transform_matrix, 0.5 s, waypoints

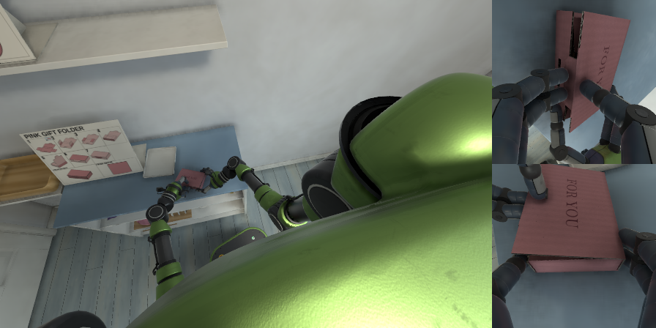R 511 0 21, 56 64 -53, 76 -65 3, 86, tips 0 -51 146, 12 53 146, -12 53 147. L 513 74 50, 42 -39 -82, 61 -55 57, 11, tips 0 15 145, 12 -14 146, -12 -14 146. Base. Camera 87 -32 893, 40 -23 -89, -51 -86 0
right matrix: 0.323 0.760 0.565 0.511 0.418 -0.650 0.635 0.000 0.849 0.031 -0.527 0.021; gripper: 0.086; thumb: 0.000 -0.051 0.146; index: 0.012 0.053 0.146; middle: -0.012 0.053 0.147
left matrix: 0.675 0.605 0.422 0.513 0.738 -0.553 -0.387 0.074 -0.001 0.572 -0.820 0.050; gripper: 0.011; thumb: 0.000 0.015 0.145; index: 0.012 -0.014 0.146; middle: -0.012 -0.014 0.146
base: 0.000 0.000 0.000

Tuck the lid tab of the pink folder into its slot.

right matrix: 0.329 0.761 0.560 0.511 0.414 -0.649 0.638 0.000 0.849 0.022 -0.528 0.021; gripper: 0.071; thumb: 0.000 -0.030 0.145; index: 0.012 0.037 0.146; middle: -0.012 0.031 0.147
left matrix: 0.675 0.601 0.427 0.513 0.738 -0.553 -0.388 0.074 0.003 0.577 -0.817 0.044; gripper: 0.012; index: 0.012 -0.015 0.146; middle: -0.012 -0.013 0.146
base: 0.000 0.000 -0.001
